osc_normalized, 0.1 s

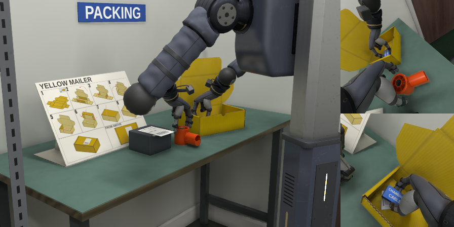R 532 8 54, -4 8 -100, 91 41 0, 34, tips 16 22 124, 24 71 125, 6 71 125, -10 43 56, -22 42 51. L 415 159 65, 0 0 -100, -52 85 0, 78, tips 15 0 124, 24 -93 125, 6 -94 126, -10 -40 66, -22 -39 59. Base. Camera -951 845 486, 88 -41 -23, -42 -91 0

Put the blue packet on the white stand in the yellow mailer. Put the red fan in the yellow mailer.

[-0.001, 0.001, -0.032, 0.000, 0.000, 0.000, 0.58, 0.000, 0.000, 0.000, 0.000, 0.000, 0.000, 0.000, 0.000, 0.000, 0.000, 0.000, 0.000, 0.000, 0.000, 0.000, 0.000, 0.000, -0.036, 0.000, 0.000, 0.000, -0.63, 0.000, 0.000, 0.000, 0.000, 0.000, 0.000, 0.000, 0.000, 0.000, 0.000, 0.000, 0.000, 0.000, 0.000, 0.000, 0.000, 0.000, 0.000]
